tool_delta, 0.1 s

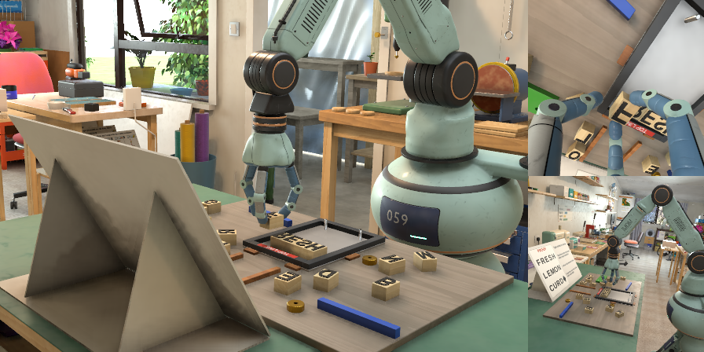R 12 340 1152, -1 100 0, 71 1 -71, 40, tips 0 -27 147, 25 14 147, -24 13 146. Base. Camera 412, 0 23 97, 100 -2 0

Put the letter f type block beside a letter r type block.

R500501510500503498485t500500500i496499499m504500500
